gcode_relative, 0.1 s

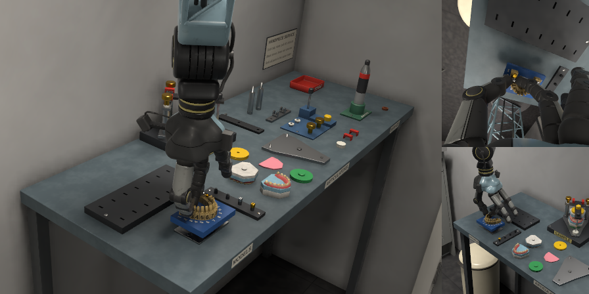R 492 352 67, 3 -4 -100, 56 -83 5, 5, tips 0 -18 176, 30 113 166, 0 10 178, -30 113 166. Camera -159 841 589, 68 -57 -45, -60 -79 9

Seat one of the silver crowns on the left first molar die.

G91 G1 X0.0 Y0.0 Z0.0 A0.0 B0.0 C0.0 S0.0
